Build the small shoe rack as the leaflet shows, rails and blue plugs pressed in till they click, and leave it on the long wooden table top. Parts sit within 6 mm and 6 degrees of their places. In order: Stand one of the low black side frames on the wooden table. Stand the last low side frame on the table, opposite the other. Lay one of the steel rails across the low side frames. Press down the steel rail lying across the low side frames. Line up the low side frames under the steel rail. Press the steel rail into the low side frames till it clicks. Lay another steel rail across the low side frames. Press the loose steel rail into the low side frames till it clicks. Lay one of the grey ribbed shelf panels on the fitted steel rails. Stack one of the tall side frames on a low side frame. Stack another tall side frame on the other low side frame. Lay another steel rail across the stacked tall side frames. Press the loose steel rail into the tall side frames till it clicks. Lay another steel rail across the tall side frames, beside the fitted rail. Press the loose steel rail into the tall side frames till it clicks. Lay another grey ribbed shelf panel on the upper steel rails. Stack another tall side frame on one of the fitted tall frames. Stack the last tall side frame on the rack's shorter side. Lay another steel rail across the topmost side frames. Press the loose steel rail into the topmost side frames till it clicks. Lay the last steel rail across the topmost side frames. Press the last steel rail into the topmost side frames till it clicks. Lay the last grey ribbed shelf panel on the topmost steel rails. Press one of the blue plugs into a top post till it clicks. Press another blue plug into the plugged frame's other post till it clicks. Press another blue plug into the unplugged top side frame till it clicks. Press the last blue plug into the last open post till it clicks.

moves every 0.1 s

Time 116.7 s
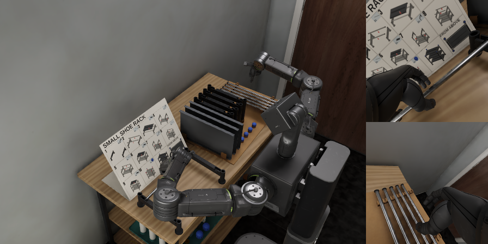C543 R598816684485599497512505599042t513512604i520566605m505566606r492534555l482533550e656777609 L489841529511599497579490439032t509482604i518439605m504438605r492466556l482467551e489778443

R480481458502475505500
R480483458502475505500
R479485457502475504500
R478486456502476504500
R476487453501475503500
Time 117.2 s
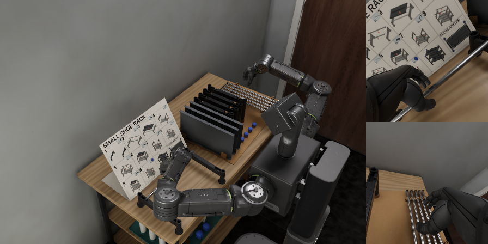C543 R589809666481598495477501597042t513512604i520566605m505566606r492534555l482533550e665781605 L489841529511599497579490439032t509482604i518439605m504438605r492466556l482467551e489778443

R475488451501475502500
R475488450501475501500
R474489449500475499500
R473490448500475498500
R473491447499475497500
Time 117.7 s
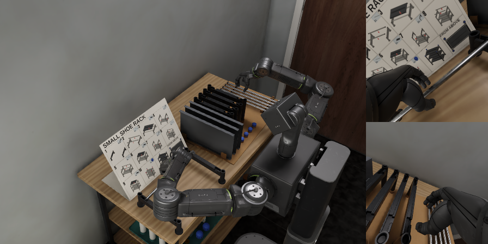C543 R578805646484598490444499583042t513512604i520566605m505566606r492534555l482533550e667782604 L489841529511599497579490439032t509482604i518439605m504438605r492466556l482467551e489778443

R472491447499475496500
R472492448499476494500
R472493448499477492500e477480509
R472494449498477490500
R473494449499477489500
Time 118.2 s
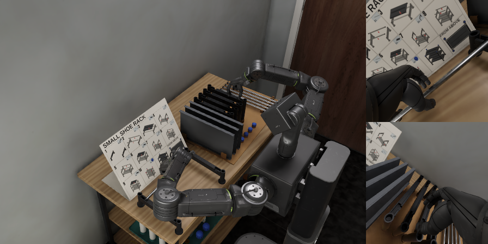C543 R567802624499599486420507559042t513512604i520566605m505566606r492534555l482533550e660776607 L489841529510599497579490439032t509482604i518439605m504438605r492466556l482467551e489778443

R473495450499478489500
R474496449499478489500
R473497449499477490500e462473506
R474499449500476491500
R474500450500476493500
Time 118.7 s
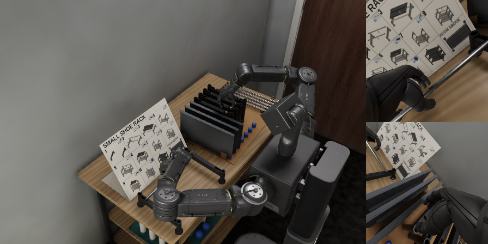C543 R556800603518598489407521530042t513512604i520566605m505566606r492534555l482533550e645766610 L489841529511599497579490439032t509482604i518439605m504438605r492466556l482467551e489778443

R474501450500476494500
R474502449500477494500
R474504449501476495500e454481497
R474506449501476495500
R475508450501476496500
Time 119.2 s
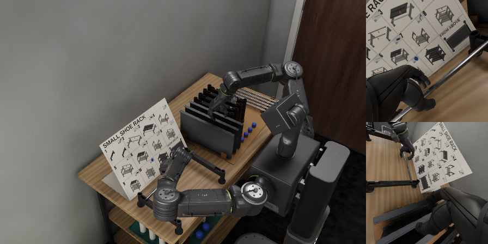C543 R545802583529596499404529497042t513512604i520566605m505566606r492534555l482533550e627757610 L488841529511599497579490439032t509482604i518439605m504438605r492466556l482467551e489778443

R475511450500476497500
R476515451500476497500
R477519452500475498500e451498489
R478523454501475498500
R479527456501475498500
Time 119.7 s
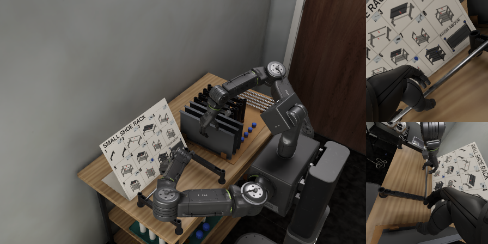C543 R535809564531594512413534464042t513512604i520566605m505566606r492534555l482533550e607755606 L488841529511599497579490439032t509482604i518439605m504438605r492466556l482467551e489778443

R481534460501476498500
R484539465501476499500
R488545472501476499500
R491547479501476499500e469524491
R495545486501479499500e476523493
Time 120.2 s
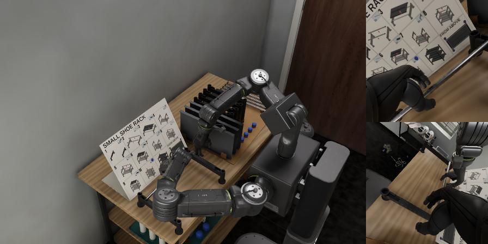C543 R528827551528593525432537437042t513512604i520566605m505566606r492534555l482533550e590762601 L488841529511599497579490439032t509482604i518439605m504438605r492466556l482467551e489778443

R498538492501483500500
R500525496501489500500
hold
hold
hold
hold
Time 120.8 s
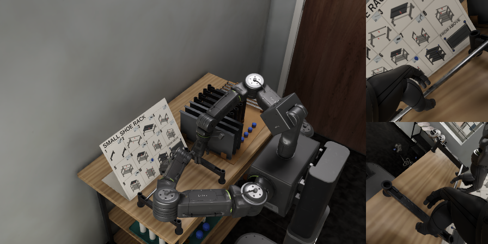C543 R528835550525592529441538429042t513512604i520566605m505566606r492534555l482533550e585768600 L488841529511599497579490439032t509482604i518439605m504438605r492466556l482467551e489778443

hold
hold
R501500501
hold
R502500501
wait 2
R501499500
hold
R501502500500500501500
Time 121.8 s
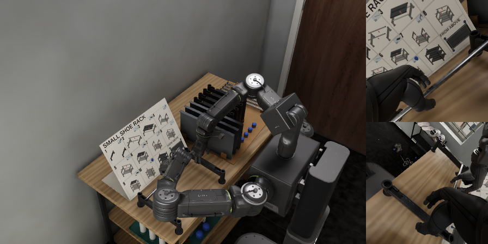C543 R528835550525592529441538429042t513512604i520566605m505566606r492534555l482533550e586768600 L488841529511599497579490439032t509482604i518439605m504438605r492466556l482467551e489778443

R502507500
R502511500
R502512500
R501511499
R501510500
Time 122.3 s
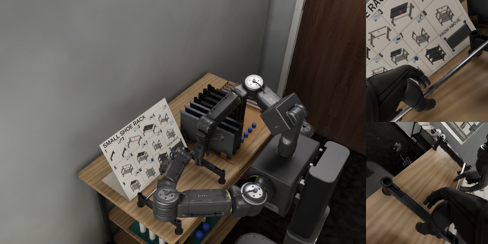C543 R528839550524593529441538429042t513512604i520566605m505566606r492534555l482533550e585770601 L488841529511599497579490439032t509482604i518439605m504438605r492466556l482467551e489778443

R501509500
R501508500
R501506500
hold
hold
